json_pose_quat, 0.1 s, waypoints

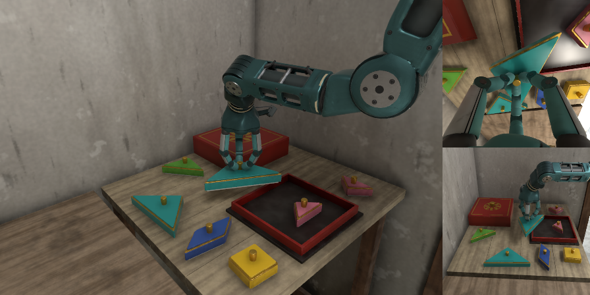R 442 195 113, 1 2 -100, -96 27 0, 9, tips 0 -12 152, 12 7 152, -10 6 152. Base. Camera -234 417 489, 88 -23 -42, -27 -96 -3
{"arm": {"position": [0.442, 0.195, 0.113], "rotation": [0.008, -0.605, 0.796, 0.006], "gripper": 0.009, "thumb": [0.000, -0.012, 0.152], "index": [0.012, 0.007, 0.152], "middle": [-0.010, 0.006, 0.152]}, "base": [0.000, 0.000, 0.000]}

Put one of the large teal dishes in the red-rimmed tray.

{"arm": {"position": [0.416, 0.183, 0.116], "rotation": [0.005, -0.506, 0.863, 0.010], "gripper": 0.000, "thumb": [0.000, 0.003, 0.143], "index": [-0.008, -0.005, 0.139], "middle": [0.010, -0.006, 0.138]}}
